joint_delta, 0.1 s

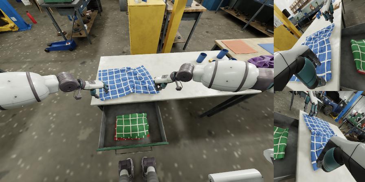R joints 94 67 -100 118 71 -34 -2, 573 -212 846, 1 0 -100, 56 83 0, 0, tips 18 52 153, 26 64 155, 9 56 79. L joints 105 68 -114 119 71 -28 3, 568 228 845, 0 0 -100, -59 81 0, 51, tips 20 -24 155, 28 -94 157, 4 -95 157. Torso joints 491. Base. Camera 179 -7 1444, 55 -5 -84, -9 -100 0

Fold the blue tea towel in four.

R508498517504480479555500t506519492i503480491m500501498 L502507522513452472581526t501516499i502487498m502489498 B500500500
